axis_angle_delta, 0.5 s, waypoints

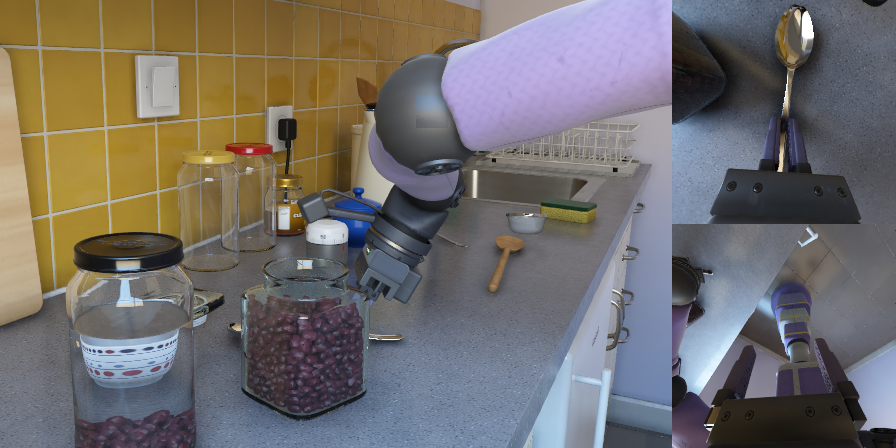R 326 37 290, 0 0 -100, 0 -100 0, 68. L 419 296 19, 13 46 -88, 97 -26 0, 8. Camera -262 544 289, 92 -32 -22, -32 -95 2

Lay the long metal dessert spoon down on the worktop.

right position: 0.0 0.0 0.0; rotation: 0.78 -0.62 -0.04 0.1
left position: -0.1 0.1 -0.2; gripper: 0.0
